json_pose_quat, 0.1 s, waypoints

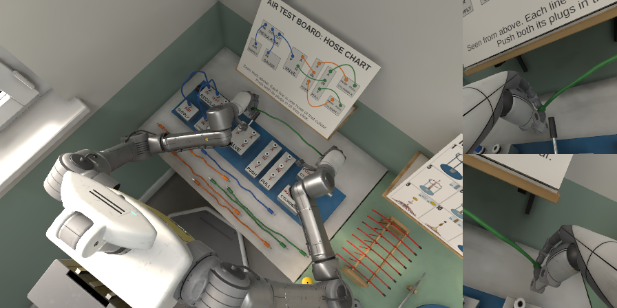R 636 -280 837, 21 20 -96, 95 -26 16, 1, tips 17 36 122, 21 58 123, 7 48 68, -11 46 60. L 657 50 847, 24 -21 -95, -97 -15 -22, 0, tips 18 -41 122, 19 -64 123, 7 -49 68, -11 -46 61. Base. Camera 182 -265 2036, 22 23 -95, 56 -83 -7
{"right": {"position": [0.636, -0.280, 0.837], "rotation": [0.012, -0.780, -0.609, -0.147], "gripper": 0.001, "thumb": [0.017, 0.036, 0.122], "index": [0.021, 0.058, 0.123], "middle": [0.007, 0.048, 0.068], "ring": [-0.011, 0.046, 0.060]}, "left": {"position": [0.657, 0.050, 0.847], "rotation": [0.001, -0.740, 0.652, -0.164], "gripper": 0.000, "thumb": [0.018, -0.041, 0.122], "index": [0.019, -0.064, 0.123], "middle": [0.007, -0.049, 0.068], "ring": [-0.011, -0.046, 0.061]}, "base": [0.000, 0.000, 0.000]}

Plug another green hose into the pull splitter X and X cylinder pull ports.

{"right": {"position": [0.617, -0.290, 0.848], "rotation": [0.094, -0.761, -0.594, -0.243], "gripper": 0.000, "thumb": [0.018, 0.048, 0.117], "index": [0.022, 0.047, 0.117]}, "left": {"position": [0.622, 0.000, 0.851], "rotation": [-0.083, -0.735, 0.622, -0.258], "thumb": [0.019, -0.047, 0.119], "index": [0.020, -0.059, 0.121], "middle": [0.007, -0.048, 0.068], "ring": [-0.011, -0.047, 0.060]}, "base": [0.000, 0.000, 0.001]}
